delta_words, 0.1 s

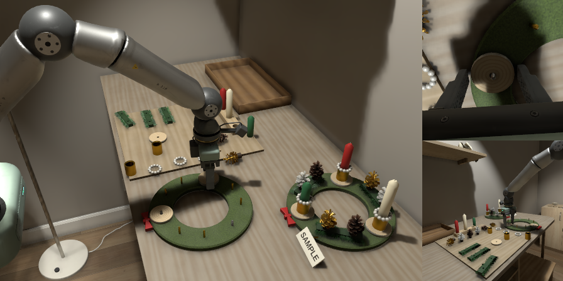R -16 656 771, 1 100 0, 13 0 -99, 64. Camera 1572, -1 57 82, 100 1 0

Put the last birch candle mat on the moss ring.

R up 7 tipaway 0 open 5
